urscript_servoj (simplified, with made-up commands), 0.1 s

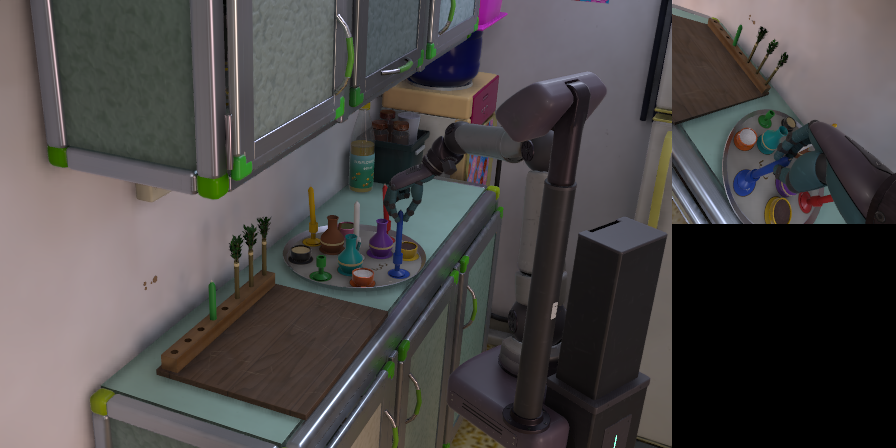R joints 29 11 12 93 39 63 -82, 516 -23 162, 5 3 -100, 64 77 6, 5, tips 16 39 124, 24 57 125, 6 60 125, -10 43 56, -22 42 51. Torso joints 549. Base. Camera -867 1236 976, 72 -55 -41, -60 -80 3
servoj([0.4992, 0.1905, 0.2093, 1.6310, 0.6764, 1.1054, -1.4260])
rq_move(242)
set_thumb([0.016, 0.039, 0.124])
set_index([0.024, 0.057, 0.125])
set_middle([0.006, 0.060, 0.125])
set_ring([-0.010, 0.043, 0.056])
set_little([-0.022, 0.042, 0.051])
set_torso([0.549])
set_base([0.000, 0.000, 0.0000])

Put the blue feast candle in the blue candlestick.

servoj([0.4963, 0.1980, 0.2103, 1.6334, 0.6750, 1.0972, -1.4276])
rq_move(255)
set_thumb([0.017, 0.051, 0.119])
set_index([0.023, 0.051, 0.123])
set_middle([0.006, 0.054, 0.123])
set_ring([-0.011, 0.043, 0.056])
